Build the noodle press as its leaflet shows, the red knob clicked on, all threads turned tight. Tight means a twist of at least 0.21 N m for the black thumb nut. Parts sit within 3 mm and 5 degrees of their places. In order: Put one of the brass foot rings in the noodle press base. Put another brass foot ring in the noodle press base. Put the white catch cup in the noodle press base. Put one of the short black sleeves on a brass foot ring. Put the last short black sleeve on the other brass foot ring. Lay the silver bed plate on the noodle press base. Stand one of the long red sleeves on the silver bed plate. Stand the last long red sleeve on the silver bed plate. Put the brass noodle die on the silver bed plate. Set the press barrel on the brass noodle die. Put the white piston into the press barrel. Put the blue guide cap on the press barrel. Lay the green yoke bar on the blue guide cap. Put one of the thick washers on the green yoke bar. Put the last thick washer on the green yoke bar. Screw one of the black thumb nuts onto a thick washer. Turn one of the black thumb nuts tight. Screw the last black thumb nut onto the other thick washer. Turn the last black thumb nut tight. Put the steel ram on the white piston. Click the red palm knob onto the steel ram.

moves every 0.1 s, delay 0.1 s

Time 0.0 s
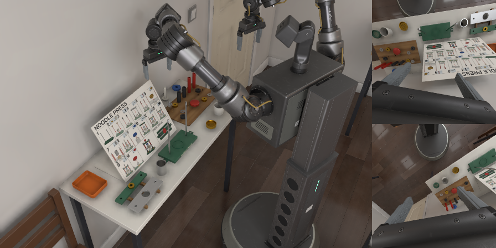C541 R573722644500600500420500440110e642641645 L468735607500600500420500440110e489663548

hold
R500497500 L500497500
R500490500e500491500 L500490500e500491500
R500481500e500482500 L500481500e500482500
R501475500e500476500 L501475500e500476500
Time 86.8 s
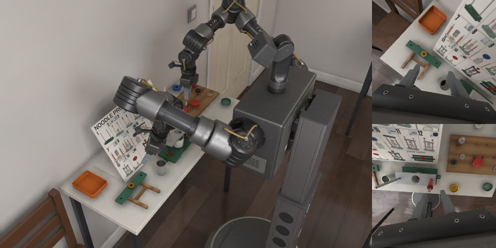C541 R501763606497600501527500596032e551672639 L455786529457590505512500599068e455680495

R514501552501500503500
R512511555501500504500
R510518556501500504500
R508522556501500504500
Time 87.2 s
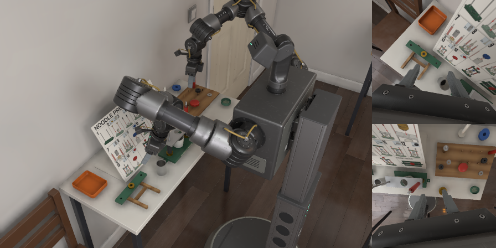C541 R507762627491600502527500596040e567674652 L455786529457590505512500599068e455680495

R506524555502500504500
R505525555502500504500e521519519
R504525555502500504500
R503525555502500504500
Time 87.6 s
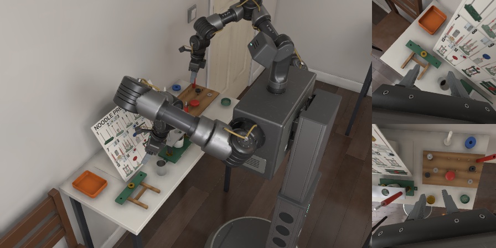C541 R509770646487599503527500596040e574680659 L455786529457590505512500599068e455680495

R502525554501500504500e516530517
R501525554501500504500e513531515
R502525555501500503500e509526511
R501524556502500503500e504525508
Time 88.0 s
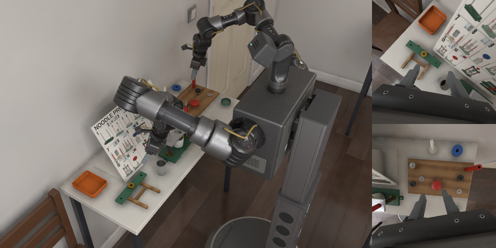C541 R510781671481598505527501596040e581693666 L455786529457590505512500599068e455680495

R501522556502500503500e502527507
R501521555
R501520555501500503500
R501519552e489525500
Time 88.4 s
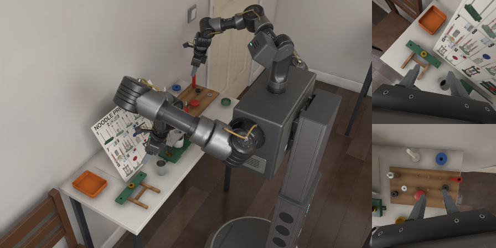C541 R511789690479598506527500596040e581700668 L455786529457590505512500599068e455680495

R501516543501500502500
R501512530
R500506515501500501500
hold
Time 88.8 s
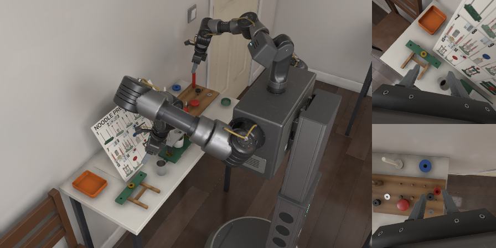C541 R512796707477597506526500596040e576709668 L455786529457590505512500599068e455680495

hold
hold
hold
hold
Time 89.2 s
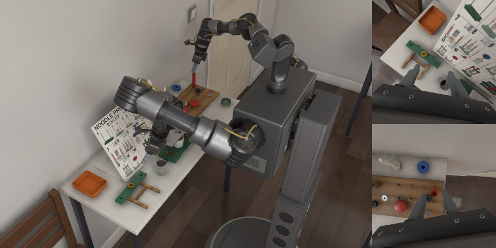C541 R512796709476597507526500596040e576709667 L455786529457590505512500599068e455680495

R499508499
R498516499
R499523499
R499523500
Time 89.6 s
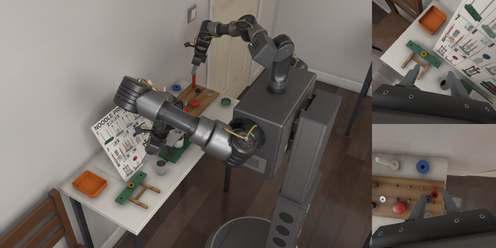C541 R511800708476597507527500596040e575711667 L455786529457590505512500599068e455680495

R500520500
R500514500
R500507499
hold
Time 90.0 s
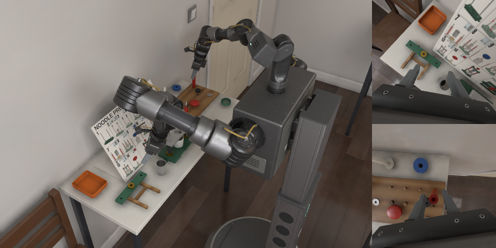C541 R511808708476597507526500596040e574716667 L455786529457590505512500599068e455680495

hold
R500499500500500500468
hold
hold
hold
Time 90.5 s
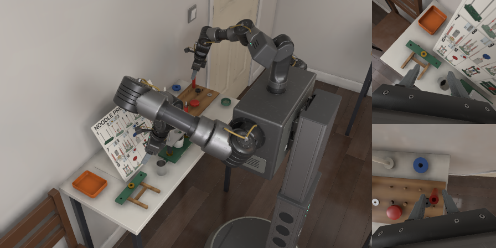C541 R511808708476597507526500596026e574717667 L455786529457590505512500599068e455680495

hold
hold
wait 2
R500489500
R500478500
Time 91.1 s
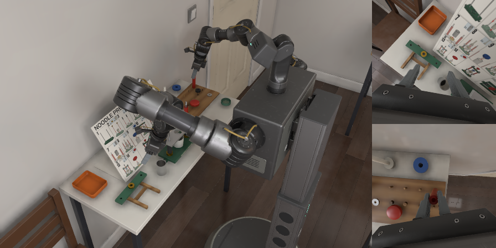C541 R511808708476597507526500596018e574717667 L455786529457590505512500599068e455680495

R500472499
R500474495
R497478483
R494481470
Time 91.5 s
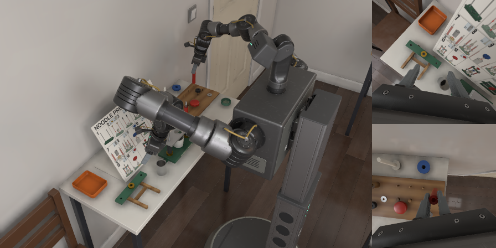C541 R511798707476597507527500596018e576711667 L455786529457590505512500599068e455680495

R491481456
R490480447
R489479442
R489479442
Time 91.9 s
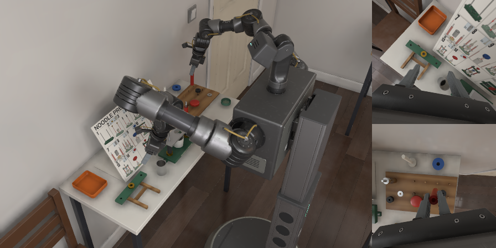C541 R508790690476597507527499596018e580705669 L455786529457590505512500599068e455680495

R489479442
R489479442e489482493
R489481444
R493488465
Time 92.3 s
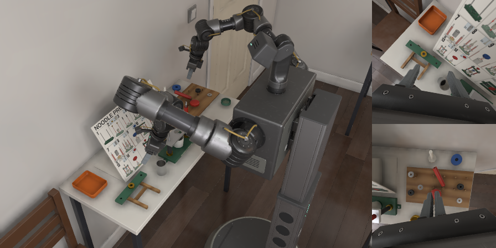C541 R503781664476597507526499596005e578697666 L455786529457590505512500599068e455680495

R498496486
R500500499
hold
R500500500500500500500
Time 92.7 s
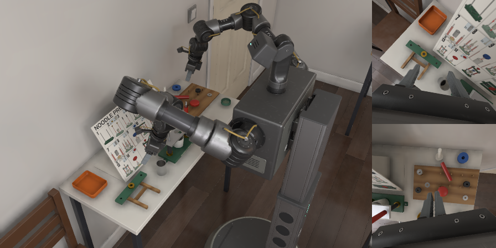C541 R502780661476597507527500596005e577696666 L455786529457590505512500599068e455680495

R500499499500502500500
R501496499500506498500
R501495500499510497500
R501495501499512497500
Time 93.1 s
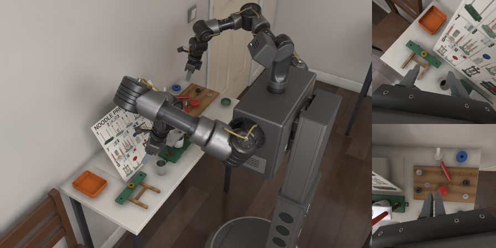C541 R502779661478597508531499595005e576696665 L455786529457590505512500599068e455680495

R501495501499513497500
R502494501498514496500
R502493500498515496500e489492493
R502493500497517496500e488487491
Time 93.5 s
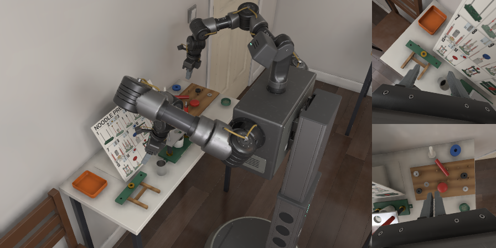C541 R503777661484598509548500588005e573694664 L455786529457590505512500599068e455680495

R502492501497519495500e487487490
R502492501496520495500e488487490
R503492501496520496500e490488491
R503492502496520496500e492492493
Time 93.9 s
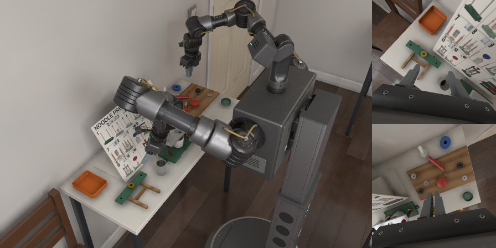C541 R504774661493600507571500570005e567688659 L455786529457590505512500599068e455680495

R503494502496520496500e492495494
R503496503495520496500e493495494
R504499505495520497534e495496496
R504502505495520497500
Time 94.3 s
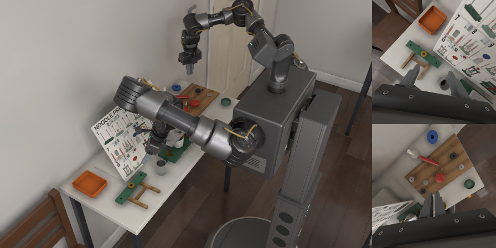C541 R505772662499600502586500551005e565687658 L455786529457590505512500599068e455680495

R504504504494520498500
R503506504494520498500
R502507504494520498500
R501507503494519499500e499507502
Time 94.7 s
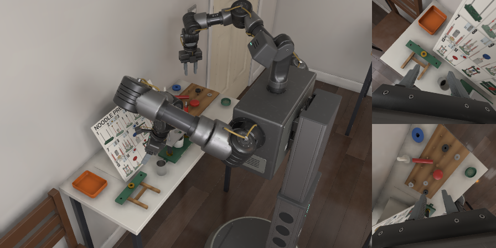C541 R506774664502600493598500522039e564690658 L455786529457590505512500599068e455680495

R501507502494519499500e502504502
R501507503494520500500e504506504
R501508502493520500500e506510506
R500508503493520501500
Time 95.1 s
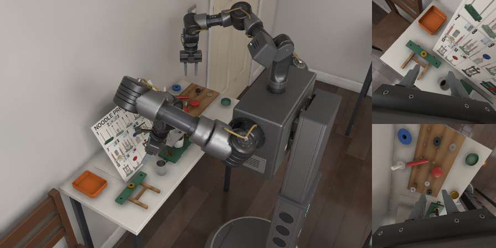C541 R506777665500599486600500498039e564691659 L455786529457590505512500599068e455680495

R500508503494520501500
R499508503494520501500
R499509503493520502500
R498509503493519503500
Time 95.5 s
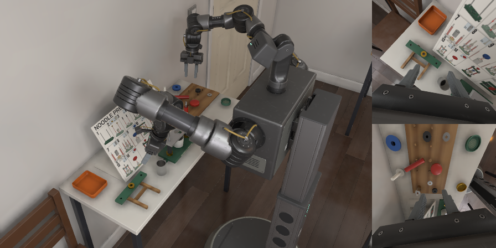C541 R506780666494597478596500471039e568697662 L455786529457590505512500599068e455680495

R499510504494519503500
R498510504494520503500
R498510504494520504500
R497510504495519505500
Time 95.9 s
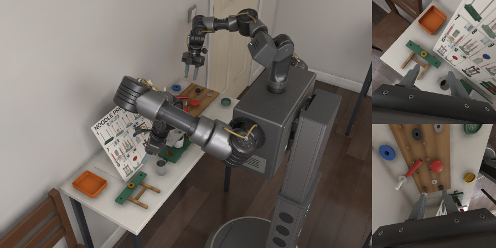C541 R505785668482594472583500444039e576705667 L455786529457590505512500599068e455680495

R497510505495519505500
R496511506495520505500
R496512507495520505500
R497513507495520506500
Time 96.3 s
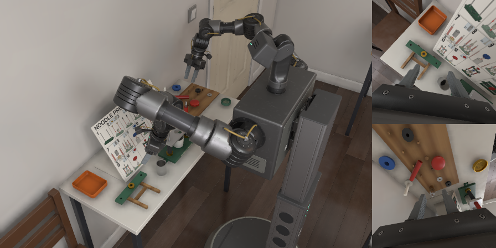C541 R504788670470591473567500426039e582710670 L455786529457590505512500599068e455680495

R497514508496519507500
R497515509496520507500
R496515509496519507500
R496516510497519507500
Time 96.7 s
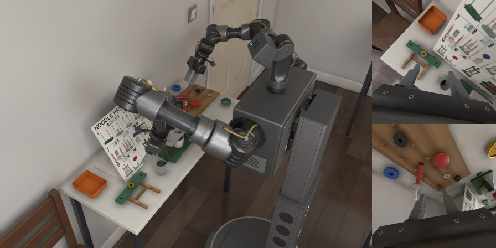C541 R503794673455587478545500411039e591718672 L455786529457590505512500599068e455680495

R496519511498519507500
R497521512498520508500
R498524512498520508500
R499527512499519508500
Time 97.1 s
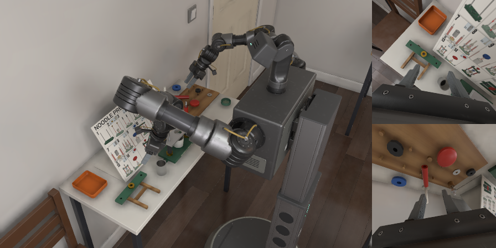C541 R501802678443581488520500402039e598726673 L455786529457590505512500599068e455680495

R499528510500517507500
R499525507500514506500
R499519504500510504500
R500510502
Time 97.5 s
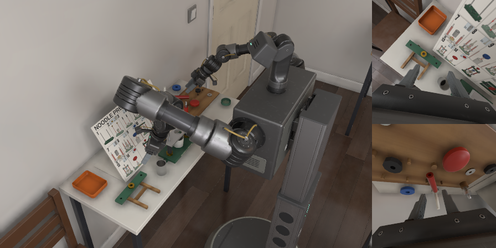C541 R501812681435576501498500400039e603735672 L455786529457590505512500599068e455680495

hold
hold
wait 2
R499506499500498500500
R498513499500496500500
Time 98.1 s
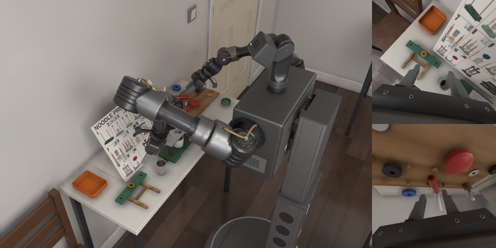C541 R501814682434575503496500400039e604737671 L455786529457590505512500599068e455680495

R499521499
R500524499500498500500e493509497
R500521499
R500515500
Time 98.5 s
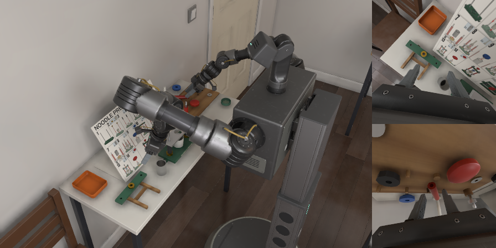C541 R500821681434575500499500400039e601741670 L455786529457590505512500599068e455680495

R500508500
hold
hold
R500500500500500500468
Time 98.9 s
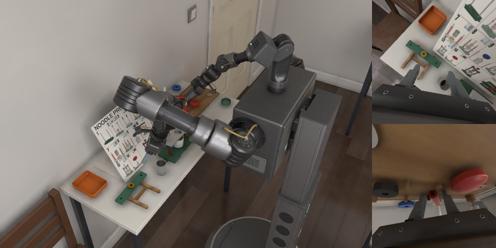C541 R500825681434575500500500400039e600743670 L455786529457590505512500599068e455680495

hold
hold
hold
hold
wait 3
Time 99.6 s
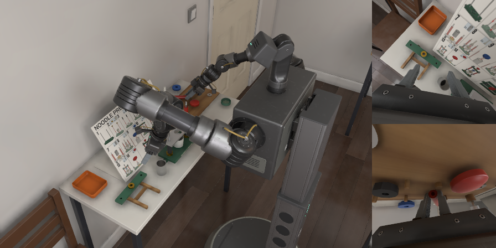C541 R500825681434575500500500400018e600743670 L455786529457590505512500599068e455680495

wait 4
R501499500
hold
hold
hold
R500489500
R500478500
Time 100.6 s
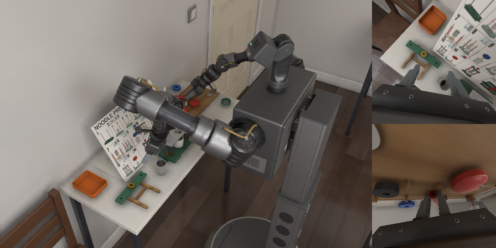C541 R500825681434575500500500400018e600742670 L455786529457590505512500599068e455680495

R500471499500498499500
R501471498500495498500
R500473496500490496500
R501477495501486494500
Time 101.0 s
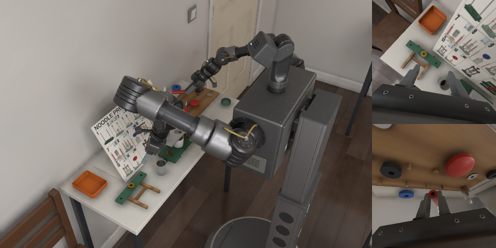C541 R501813681436577496506500400018e602736672 L455786529457590505512500599068e455680495

R501479492501483493500
R501480491502482492500
R501481489502481492500
R501482488503480492500
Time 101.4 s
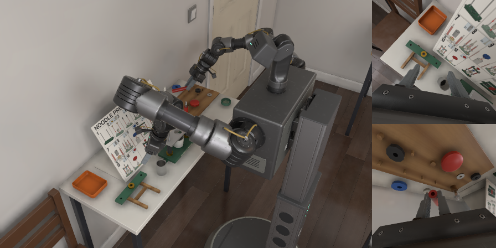C541 R501806678445582485527501404018e598730672 L455786529457590505512500599068e455680495

R501483487503481492500e474476499
R501484487503481492500
R501485487504481492500
R501486486505481492500
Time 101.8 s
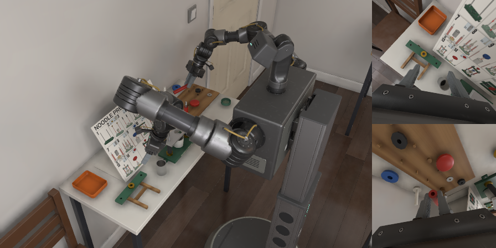C541 R501799673459588476551500414018e588721671 L455786529457590505512500599068e455680495

R500486486506481493500
R500486486506481493500
R501487486506481493500
R500488486506481494500
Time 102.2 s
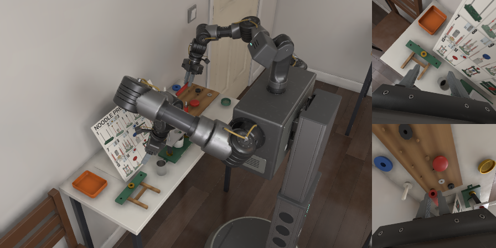C541 R502794668475593474571500430018e578714669 L455786529457590505512500599068e455680495

R499488486507481495500
R499488487507481495500
R500488487508481495500
R499487486508481496500
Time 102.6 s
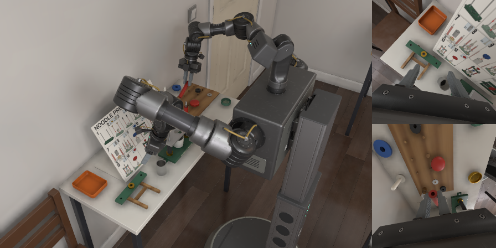C541 R501789662489597480589500454018e568705663 L455786529457590505512500599068e455680495

R498488485508482497500
R498488486508482497500
R497488486509481497500e485481487
R497488485509481498500e486480487
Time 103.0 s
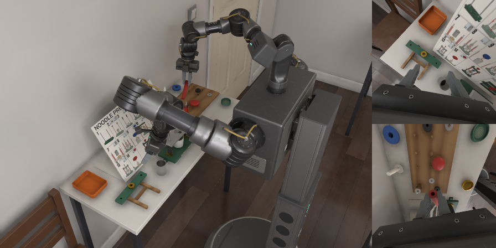C541 R501784657497599489598500478018e562698659 L455786529457590505512500599068e455680495

R496488485509481498500
R496488485509482499500
R495489484509482500500
R495489484509481501500
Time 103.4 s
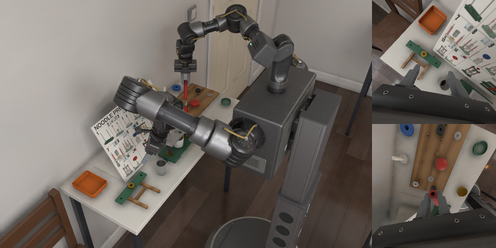C541 R499780651500600500600500500018e558693655 L455786529457590505512500599068e455680495

R494488484509481501500
R494488483509482501500
R493488482509482502500
R493488482509482503500
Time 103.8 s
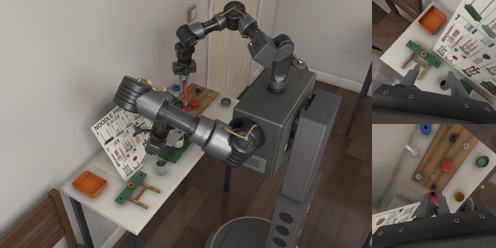C541 R497776645497599512597500526018e555688651 L455786529457590505512500599068e455680495

R492488481509482504500
R492488480508481504500
R492488478508481504500
R491488478508482505500
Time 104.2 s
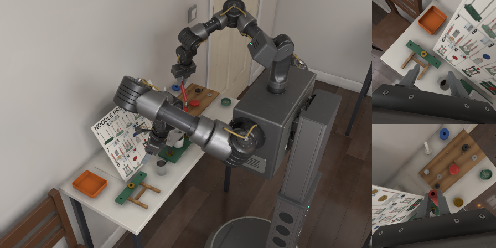C541 R494771637487597522587500550018e553683647 L455786529457590505512500599068e455680495

R490487477508482506500e497485489
R490487476507482507500
R490487475507482507500
R490487473507482507500
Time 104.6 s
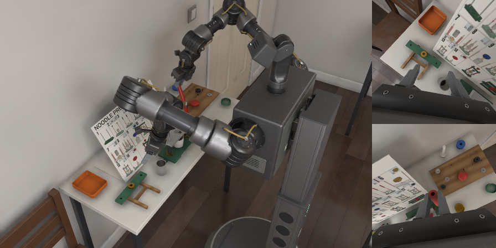C541 R489766627471592528570500572018e551676643 L455786529457590505512500599068e455680495

R490487472506482507500
R490486470506482508500
R490486468505482509500
R490485465505482509500
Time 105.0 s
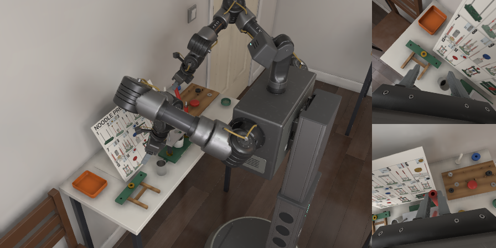C541 R485760615455585526550500587018e550673639 L455786529457590505512500599068e455680495

R490485463504482509500e496491489
R489485460504482510500e495491488
R489484456503482510500e494493488
R490484453502482510500e492495487
